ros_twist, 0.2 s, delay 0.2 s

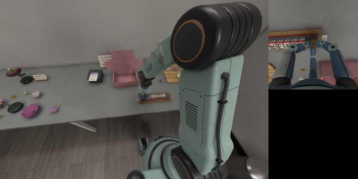R 376 98 59, 0 -1 -100, 55 84 -1, 11, tips 0 -14 146, 12 6 146, -12 7 147. Base. Head -6 57. Camera 41 203 700, 54 -5 -84, -10 -100 0

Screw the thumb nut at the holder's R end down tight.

twist: {linear: {x: -0.002, y: -0.001, z: -0.002}, angular: {x: 0.01, y: -0.01, z: -1.80}}
gripper: {position: 0.012}
thumb: {thumb_x: 0.000, thumb_y: 0.000, thumb_z: 0.000}
index: {index_x: 0.000, index_y: 0.002, index_z: 0.006}
middle: {middle_x: 0.000, middle_y: 0.000, middle_z: 0.000}
cmd_vel: {linear: {x: 0.000, y: 0.000}, angular: {z: 0.00}}
head: {pan: 0.00, tilt: 0.00}
